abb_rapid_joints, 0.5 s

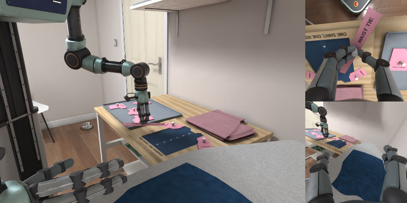R joints -7 37 67 -48 79 138, 427 -309 254, 42 90 -7, 87 -39 29, 126, tips 0 -75 146, 12 74 147, -12 74 147. L joints -16 12 102 12 -85 -49, 329 295 88, 2 -1 -100, -63 78 -1, 5, tips 0 11 146, 12 -9 146, -12 -12 147. Torso joints 917. Base. Camera 606 -556 457, -24 92 -30, 97 25 -1
T_ROB_R: MoveAbsJ [-7.4,36.8,66.9,-48.2,79.2,137.8], vmax, fine, tool0;
T_ROB_R: g_MoveTo 126.1;
T_ROB_R: Set_thumb [0.0,-74.9,145.6];
T_ROB_R: Set_index [11.5,73.6,146.7];
T_ROB_R: Set_middle [-11.5,73.6,146.7];
T_ROB_L: MoveAbsJ [-16.0,12.0,101.7,11.9,-84.5,-48.8], vmax, fine, tool0;
T_ROB_L: g_MoveTo 5.0;
T_ROB_L: Set_thumb [0.0,11.5,145.6];
T_ROB_L: Set_index [11.5,-9.3,146.3];
T_ROB_L: Set_middle [-11.5,-11.8,146.8];
Set_torso [916.7];
Set_base [0.0,0.0,0.0];

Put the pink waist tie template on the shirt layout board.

T_ROB_R: MoveAbsJ [-7.5,36.8,67.0,-48.2,79.2,137.8], vmax, fine, tool0;
T_ROB_L: MoveAbsJ [-5.7,0.0,93.5,0.5,-86.2,-95.2], vmax, fine, tool0;
T_ROB_L: g_MoveTo 0.0;
T_ROB_L: Set_thumb [0.0,7.6,144.0];
T_ROB_L: Set_index [11.5,-7.8,145.4];
T_ROB_L: Set_middle [-11.5,-8.1,145.6];
